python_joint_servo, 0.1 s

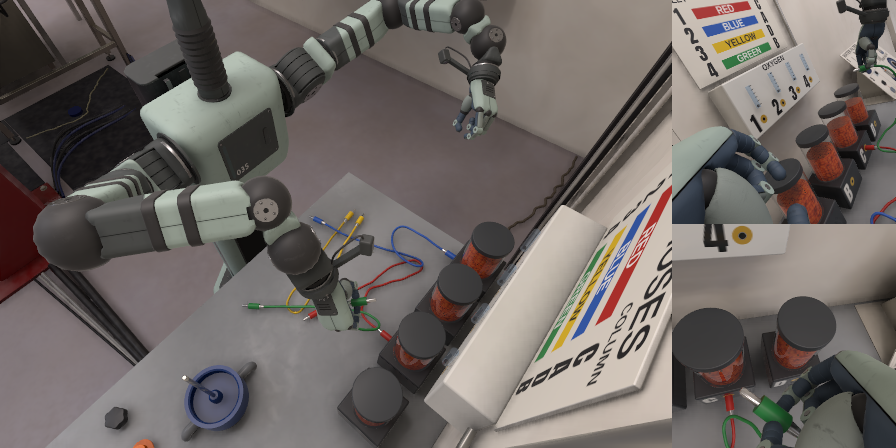R joints 134 31 65 98 68 -20 36, 528 -119 245, -1 60 -80, 62 -62 -48, 4, tips 15 26 90, 16 46 92, 6 38 53, -8 37 47. L joints 151 78 46 97 44 -47 -75, 467 303 284, -2 -53 -85, -76 56 -33, 14, tips 14 -21 90, 14 -58 92, 6 -36 63, -8 -34 55. Torso joints 730. Base. Camera 675 -316 861, -38 40 -83, 75 66 -3
right.servo_j([2.344, 0.545, 1.130, 1.706, 1.194, -0.343, 0.633])
right.gripper.move(0.004)
right.move_thumb(0.015, 0.026, 0.090)
right.move_index(0.016, 0.046, 0.092)
right.move_middle(0.006, 0.038, 0.053)
right.move_ring(-0.008, 0.037, 0.047)
left.servo_j([2.641, 1.353, 0.808, 1.691, 0.770, -0.826, -1.304])
left.gripper.move(0.014)
left.move_thumb(0.014, -0.021, 0.090)
left.move_index(0.014, -0.058, 0.092)
left.move_middle(0.006, -0.036, 0.063)
left.move_ring(-0.008, -0.034, 0.055)
torso.move(0.730)
base.move(0.000, 0.000, 0.000)

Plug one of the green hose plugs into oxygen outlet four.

right.servo_j([2.324, 0.437, 1.092, 1.514, 1.221, -0.419, 0.848])
right.gripper.move(0.000)
right.move_thumb(0.017, 0.043, 0.081)
right.move_index(0.020, 0.029, 0.079)
left.servo_j([2.643, 1.352, 0.810, 1.690, 0.772, -0.829, -1.303])
left.move_index(0.014, -0.059, 0.091)
left.move_middle(0.006, -0.037, 0.062)
torso.move(0.729)
